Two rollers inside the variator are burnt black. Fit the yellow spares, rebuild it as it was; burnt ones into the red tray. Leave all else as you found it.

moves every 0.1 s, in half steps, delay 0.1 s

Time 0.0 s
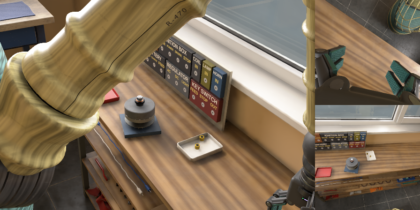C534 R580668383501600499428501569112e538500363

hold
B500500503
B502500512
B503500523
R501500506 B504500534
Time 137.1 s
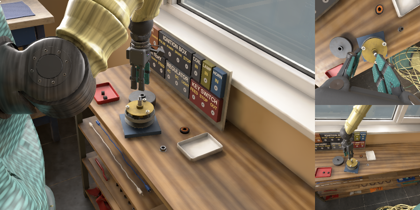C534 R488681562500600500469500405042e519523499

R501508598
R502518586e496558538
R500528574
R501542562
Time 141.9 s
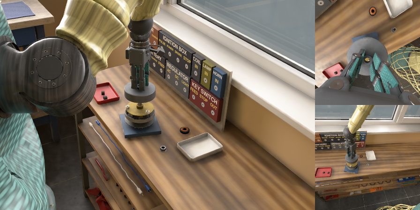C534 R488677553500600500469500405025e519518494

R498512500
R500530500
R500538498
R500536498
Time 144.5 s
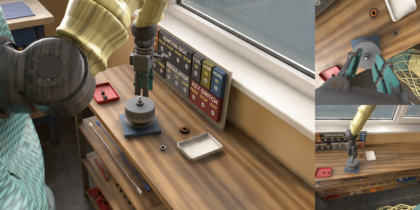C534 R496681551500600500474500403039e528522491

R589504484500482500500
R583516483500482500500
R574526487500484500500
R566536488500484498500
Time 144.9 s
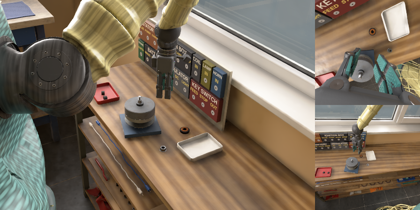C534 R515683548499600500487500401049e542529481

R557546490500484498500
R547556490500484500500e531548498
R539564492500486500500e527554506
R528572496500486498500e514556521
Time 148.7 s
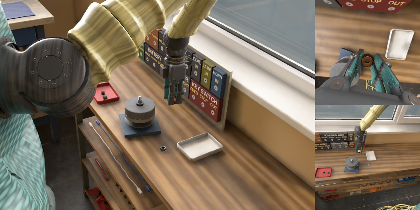C534 R514686548500600500536500407032e547534480

R398486519500480500500e449486548
R394494518500480500500e445492554
R409498515500486500500e451496547
R434498512500490502500e462498533
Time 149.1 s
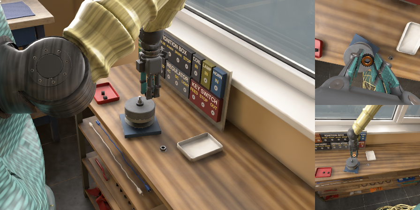C534 R493685552501600500548499413032e535531491

R466498507e483500515
R489498502e497500503
Re504502499
hold
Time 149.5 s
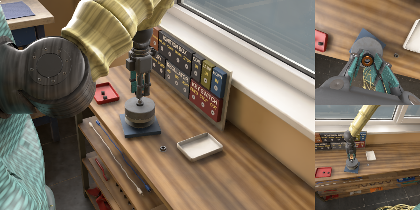C534 R488684552500600500551500414032e532531493

hold
hold
R498512500
R498526500
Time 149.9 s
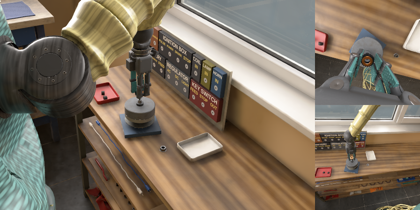C534 R488685553500600500551500414032e532532494

R498532500
R500528502
R500524500
R498518498
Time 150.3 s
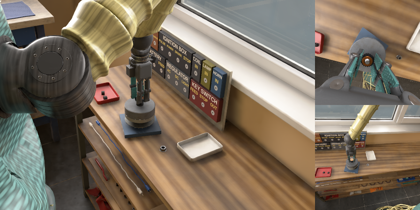C534 R488692553500600499551500414032e530534497

R500510500
hold
hold
R500500500500500498513
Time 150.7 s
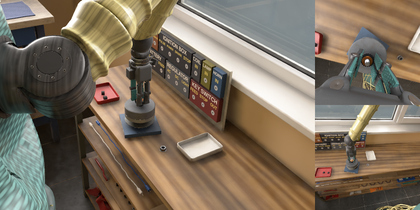C534 R488693553500600500551500414032e530536499

hold
R498498500
R498492498
R498470498e517490479
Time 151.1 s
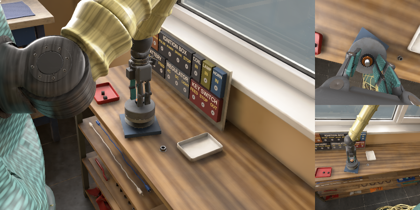C534 R488693553500600500551500414045e529535499

R501450496e522476466
R508446483
R518454465
R534472438500498500500
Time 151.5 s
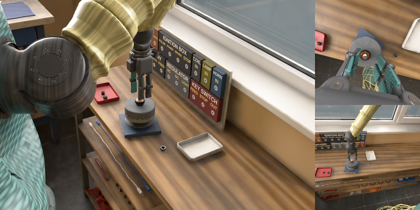C534 R490682549500600500550500414045e534528490

R548488418500498500492
R551504415500498502500e543488442
R547516422498498500500e539498453
R541532431498498500500
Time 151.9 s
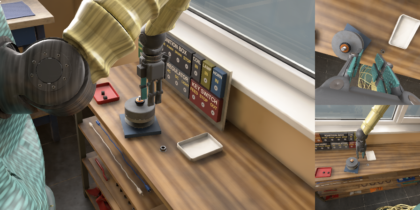C534 R501682531500600501552501415037e542525478

R533542440
R529554449498498498500
R525566458e500530529
R519580467500498500500e504548538
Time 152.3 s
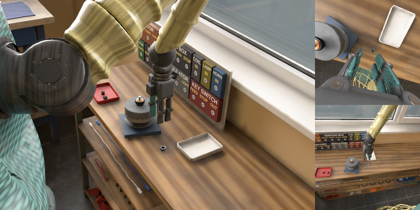C534 R508694520500600500553500415037e544529479

R515586477500498500500e503560544
R508576490e501560541
R503560497e504552529
R498532498e505530513
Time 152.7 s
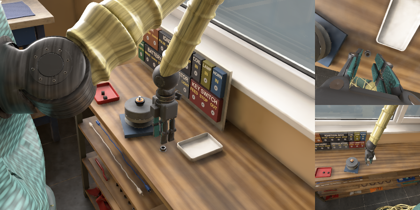C534 R510711517500600499554500416037e545541487

hold
hold
hold
R500518500500502500493
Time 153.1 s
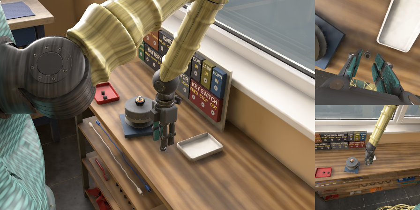C534 R510712517500600500554500416037e545543488

R502536498500504500500
R502536498500504500500
R500524500
R498510500
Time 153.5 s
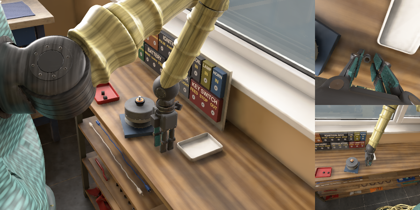C534 R511719517500600499552500415030e546548490

hold
hold
R500500500500500498471
hold
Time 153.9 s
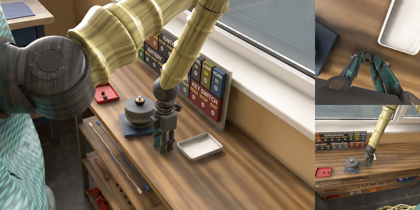C534 R510719517500600500552500414025e546550491

R498500500500500500500
hold
hold
R500498500
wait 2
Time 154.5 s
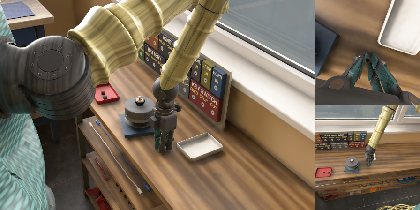C534 R510719517500600500552500414015e546550491

hold
R498470502500490500500e491470494
R495440503500476500500e475436493
R490422510500464500500e458418495
R484418515500456500500e454418494
